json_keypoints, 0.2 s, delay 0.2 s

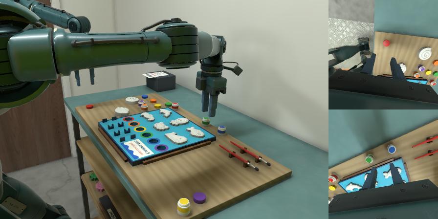R 608 -166 95, 0 0 -100, -27 -96 0, 36. L 356 249 135, 0 0 -100, 98 -21 0, 41. Base. Camera 3 -742 431, 55 75 -38, 81 -59 1
{"right": {"points": [608.6, -166.5, 215.3, 615.7, -139.4, 95.4, 600.7, -192.9, 95.3]}, "left": {"points": [356.2, 248.5, 254.6, 386.2, 242.2, 134.7, 326.8, 255.2, 134.5]}, "base": [0.0, 0.0, 0.000]}

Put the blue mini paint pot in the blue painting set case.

{"right": {"points": [631.3, -209.0, 197.8, 638.8, -182.1, 77.9, 623.8, -235.6, 77.8]}, "left": {"points": [356.1, 248.8, 254.7, 386.1, 242.6, 134.8, 326.7, 255.5, 134.7]}, "base": [-0.3, 0.0, 0.000]}
